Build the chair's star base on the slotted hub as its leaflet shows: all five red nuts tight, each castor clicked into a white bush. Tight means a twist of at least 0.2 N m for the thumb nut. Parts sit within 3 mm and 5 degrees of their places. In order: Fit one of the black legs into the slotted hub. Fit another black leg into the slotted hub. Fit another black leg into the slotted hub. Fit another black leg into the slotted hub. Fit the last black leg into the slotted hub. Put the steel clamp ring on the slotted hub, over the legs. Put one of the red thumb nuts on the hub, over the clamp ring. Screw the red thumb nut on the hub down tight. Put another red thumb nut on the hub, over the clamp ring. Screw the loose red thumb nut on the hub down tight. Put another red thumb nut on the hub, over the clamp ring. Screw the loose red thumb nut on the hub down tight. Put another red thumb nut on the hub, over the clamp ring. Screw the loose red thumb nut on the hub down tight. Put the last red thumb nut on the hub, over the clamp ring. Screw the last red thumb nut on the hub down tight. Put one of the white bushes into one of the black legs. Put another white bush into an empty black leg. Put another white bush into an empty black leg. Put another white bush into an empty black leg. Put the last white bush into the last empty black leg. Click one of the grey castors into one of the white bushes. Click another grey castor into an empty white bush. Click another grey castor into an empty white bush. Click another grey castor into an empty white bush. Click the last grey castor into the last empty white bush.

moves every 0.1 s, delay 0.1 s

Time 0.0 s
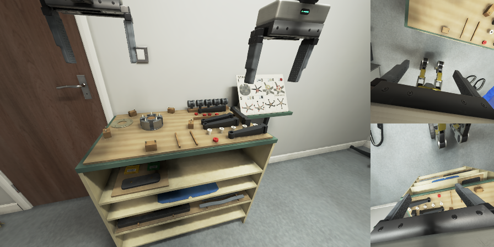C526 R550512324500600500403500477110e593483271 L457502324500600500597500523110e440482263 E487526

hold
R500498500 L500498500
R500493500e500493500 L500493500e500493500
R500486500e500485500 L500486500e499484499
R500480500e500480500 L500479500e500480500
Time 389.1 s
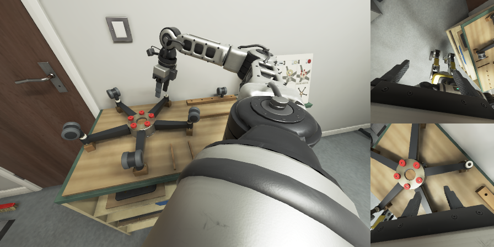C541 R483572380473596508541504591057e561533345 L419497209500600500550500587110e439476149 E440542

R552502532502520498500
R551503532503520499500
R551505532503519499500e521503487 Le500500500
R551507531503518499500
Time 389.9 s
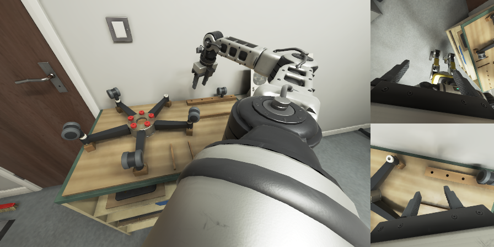C541 R526576406484595526583498556057e577534335 L419497209500600500550500587110e439476149 E440542

R550512531504515501500
R550514530504514502500e504503498
R549514529504514502500e500504501
R546513528504513502500e496502504
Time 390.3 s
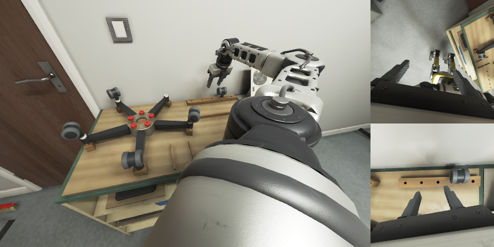C541 R551583421489593535594499533057e579534333 L420497209500600500550500587110e439476149 E440542

R539512525503511501500e494501506
R528509518503508501500e492501506
R516505512502505501500e494501504
R507502505
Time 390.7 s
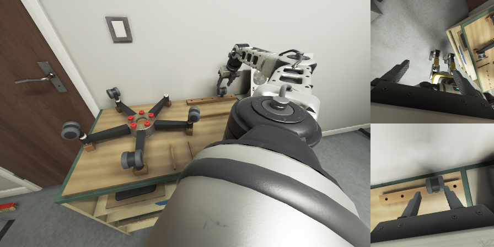C541 R564587429492592539598500521057e576534335 L419496209500600500550500587110e439476149 E440542

hold
R500500500
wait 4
R501503497
R501505495499500501500
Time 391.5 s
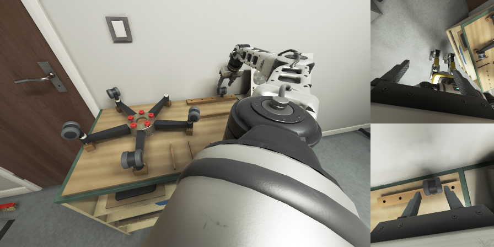C541 R564587429492592540598499521057e576534335 L419496209500600500550500587110e439476149 E440542

R501507498
R500509502
R498513505
R498516507
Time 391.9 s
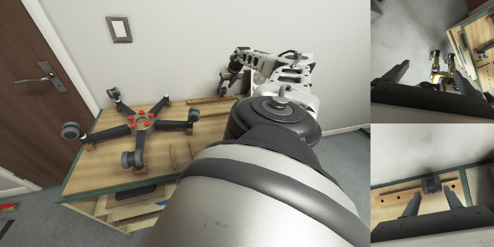C541 R565590429491592539598501521057e576534336 L419496209500600500550500587110e439476149 E440542

R498515507
R499512505
R500508503
R500504502
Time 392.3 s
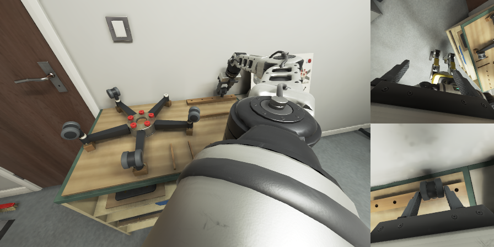C541 R564596431491592539598501521057e572535338 L419496209500600500550500587110e440476149 E440542

R499502501
hold
hold
R500500500500500500460
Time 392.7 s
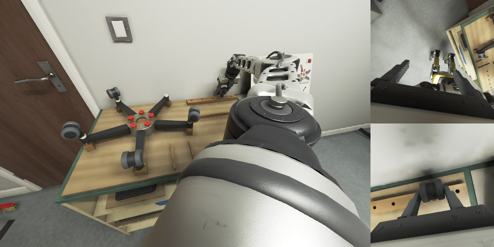C541 R564597432491592539598500521057e571535339 L419496209500600500550500587110e439476149 E440542

R500500500500500500460
R500500500500500500490
R500500500500500500490
R500500500500500500490
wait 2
R501491500
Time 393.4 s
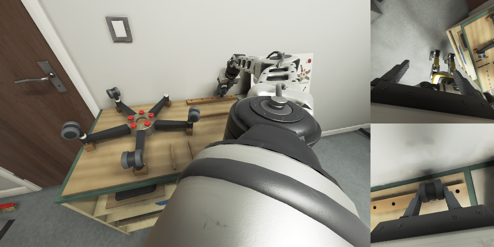C541 R564597432491592539598501521051e571535339 L419496209500600500550500587110e439476149 E440542

R498482500500501500500
R488477496500503500500
R474477492500505500500
R461482487500507500500
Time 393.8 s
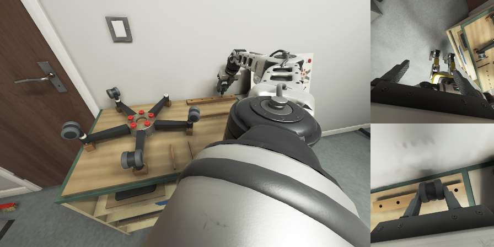C541 R562591431492592539598500519051e573534338 L420496209500600500550500587110e439476149 E440542

R451489484499509500500
R446494482499511500500
R444494481499511500500
R446494481500511500500
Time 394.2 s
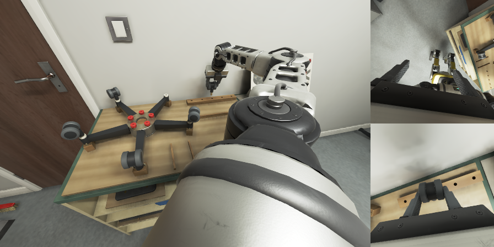C541 R542585425498592539600500506051e573533338 L419496209500600500550500587110e439476149 E440542

R446494481500511500500
R445494482500511500500
R445494482500510500500
R446494481501510500500e467499515
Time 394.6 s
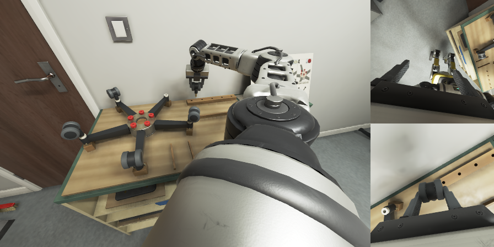C541 R515582416506592539599500487051e562534345 L419496209500600500550500587110e439476149 E440542

R446493481501511500500e463496514 Le499498498
R445493481501511500500e458497512
R446493482501510500500e454499511
R449494483501510500500e454498508
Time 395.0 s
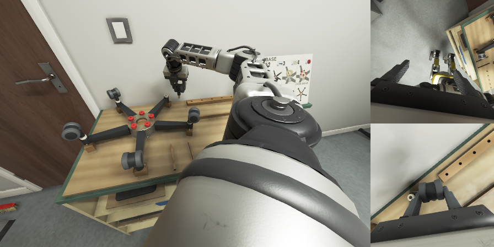C541 R491580407512591539596500471051e544534350 L419497209500600500550500587110e439477149 E440542

R454494484501509500500e456496505
R464495488501507500500
R477498492501504500500
R489499496
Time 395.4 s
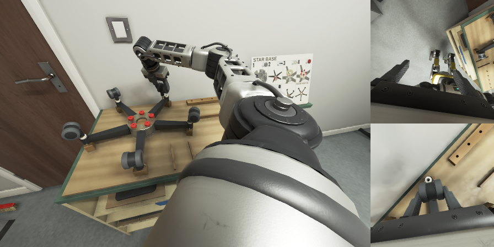C541 R473577401517591538592500460051e529532352 L419497209500600500550500587110e439476149 E440542

hold
hold
hold
R500500500500501500500
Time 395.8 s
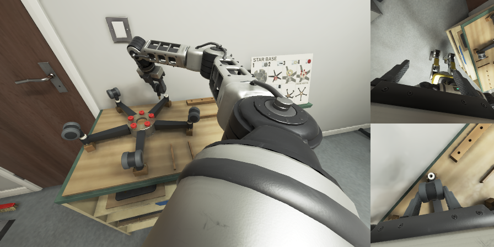C541 R471577401517591539591500459051e528532352 L419497209500600500550500587110e439476149 E440542

hold
hold
hold
R504500507
R508501516
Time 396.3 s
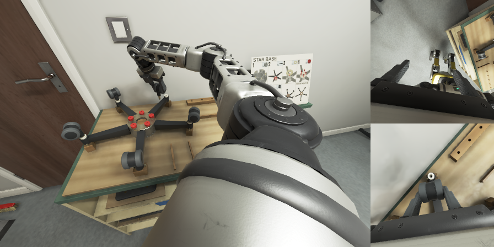C541 R471577401518591538591500458051e528532352 L419497209500600500550500587110e439476149 E440542

R512501525
R514501530
R512500527501499501500
R508500519
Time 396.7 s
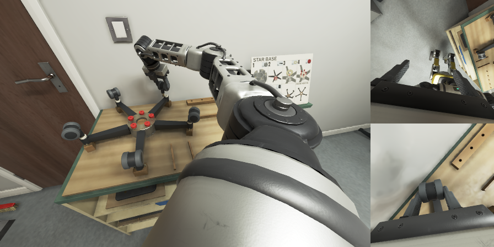C541 R477578412517591538591500459051e527533352 L419497209500600500550500587110e439476149 E440542

R504501510
R501503503
R500505500
R500505500
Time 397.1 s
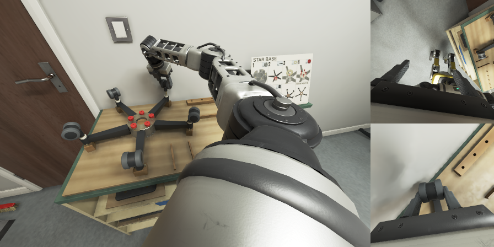C541 R478579416517591539591501459051e527533352 L419497209500600500550500587110e439476149 E440542

R500504500
R500504500
hold
hold
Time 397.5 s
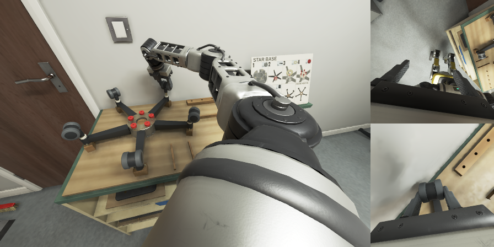C541 R478581416516591539591501459051e527534352 L419497209500600500550500587110e439476149 E440542

R500500499
hold
R500500500
R500502500
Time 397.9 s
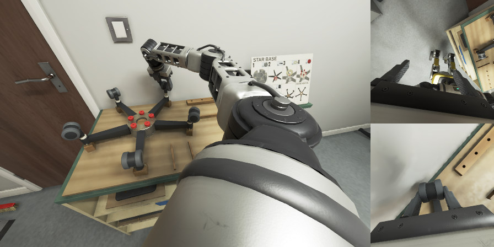C541 R478581416517591539591501459051e527534352 L419497209500600500550500587110e439476149 E440542

R500504500
R500505500
R500506500
R500506500
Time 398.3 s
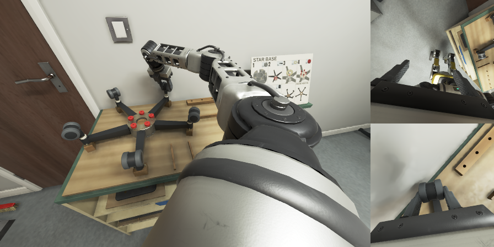C541 R478583416517591539591501459051e527535352 L419497209500600500550500587110e439476149 E440542

R500505500
R500505500
R500507500
R500509500
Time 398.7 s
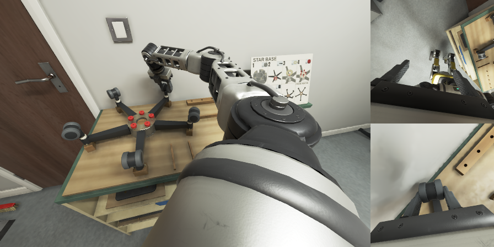C541 R478584416516590540591502459051e527535352 L420497209500600500550500587110e439476149 E440542

R500512500
R500514500
R500517500
R500518500
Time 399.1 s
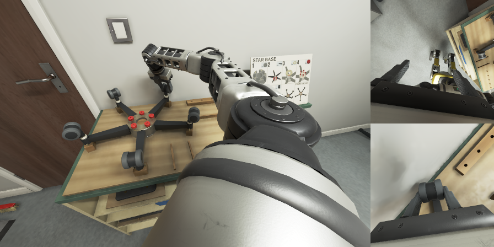C541 R478585416516590540591502459051e527536352 L419497209500600500550500587110e439477150 E440542

R500502502499500500500
R500502501
R500502501499500500500
hold
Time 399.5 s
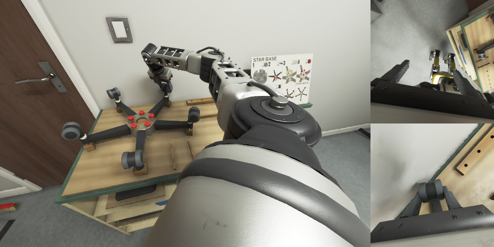C541 R478584416516590540591502459051e527535352 L419497209500600500550500587110e439476149 E440542

hold
hold
R500501500
R501499500
hold
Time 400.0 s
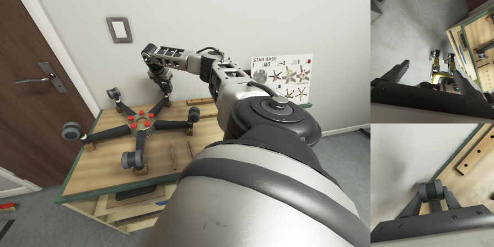C541 R478584416516590540591502459051e527535352 L419497209500600500550500587110e439476149 E440542

hold
hold
R500499500498500500513
hold
hold
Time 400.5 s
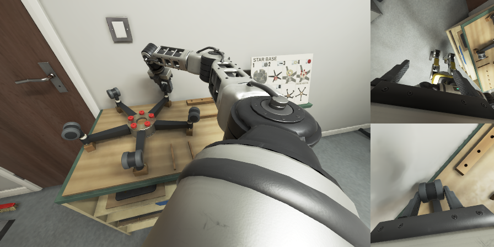C541 R478584416516590539591501459064e527535352 L419497209500600500550500587110e439476149 E440542

hold
R500496500
R500489500
R500479499
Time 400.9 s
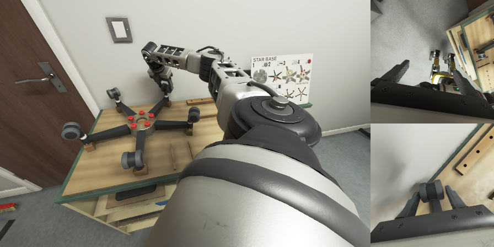C541 R478582416516591539591501459064e527534352 L419497209500600500550500587110e439476149 E440542

R501469498
R504464491
R508463480
R511464472
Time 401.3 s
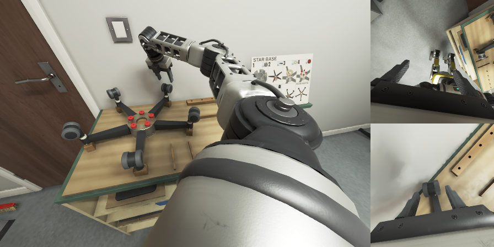C541 R480567411516591539591501459064e531530351 L419497209500600500550500587110e439476149 E440542

R512467471
R510473476
R507481483
R504489490500500499500
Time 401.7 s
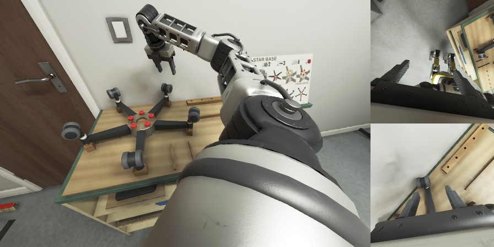C541 R484556402516591539591501459064e537528351 L419497209500600500550500587110e439476149 E440542

hold
hold
hold
hold
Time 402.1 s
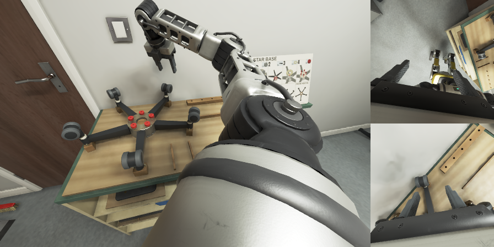C541 R484554400517590539591501459064e538527351 L419497209500600500550500587110e439476149 E440542

hold
hold
hold
hold
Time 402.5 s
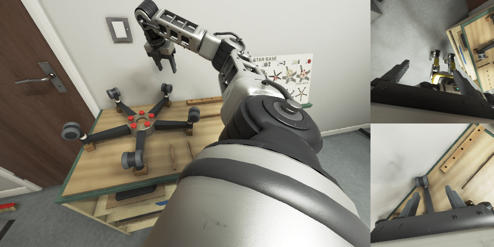C541 R484554400517590539591501459064e538527351 L419497209500600500550500587110e439476149 E440542

hold
hold
hold
hold
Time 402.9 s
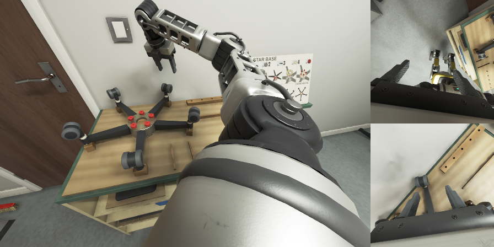C541 R484554400517590539591501459064e538527351 L419497209500600500550500587110e439476149 E440542

done
